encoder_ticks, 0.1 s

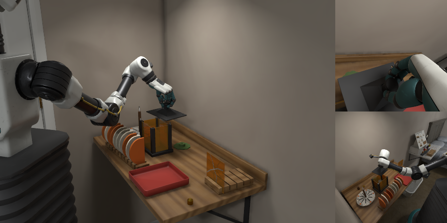R joints 51 4 69 -35 -104 73, 596 -369 251, 13 0 -99, 7 -100 1, 14, tips 13 37 125, 23 67 125, 4 65 123, -10 40 66, -22 39 60. Torso joints 387. Base. Camera -773 -772 666, 92 26 -30, 27 -96 -1
2627,2095,2834,1651,870,2874,14,13,37,125,23,67,125,4,65,123,-10,40,66,-22,39,60,387,0,0,2048

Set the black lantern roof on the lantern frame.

2653,2026,2766,1592,864,2938,1,15,59,117,21,56,122,5,54,118,-10,40,67,-21,39,60,387,0,0,2048
